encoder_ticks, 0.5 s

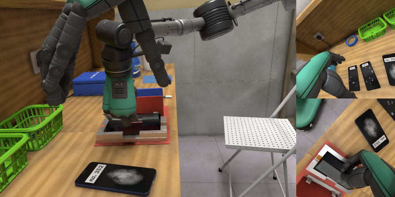R joints 73 32 -66 71 58 -98 -45, 559 -262 73, -13 -72 -68, 16 66 -74, 0, tips 15 42 124, 24 54 125, 7 53 125, -10 43 56, -22 42 51. L joints 64 8 -36 92 17 -102 37, 598 39 241, 0 0 -100, -100 0 0, 96, tips 15 12 123, 21 -106 124, 4 -106 125, -13 -107 122, -28 -104 102. Torso joints 223. Base. Camera 600 300 312, -14 -93 -34, -98 18 -7
2875,2411,1300,2851,2704,937,1537,0,15,42,124,24,54,125,7,53,125,-10,43,56,-22,42,51,2776,2137,1636,3096,2245,884,2470,96,15,12,123,21,-106,124,4,-106,125,-13,-107,122,-28,-104,102,223,0,0,2048

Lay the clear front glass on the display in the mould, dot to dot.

2876,2395,1298,2808,2710,940,1513,0,17,55,119,22,47,122,6,47,122,-10,43,56,-22,42,51,2776,2138,1637,3096,2245,884,2470,96,15,12,123,21,-106,124,4,-106,125,-13,-107,122,-28,-104,102,223,0,0,2048
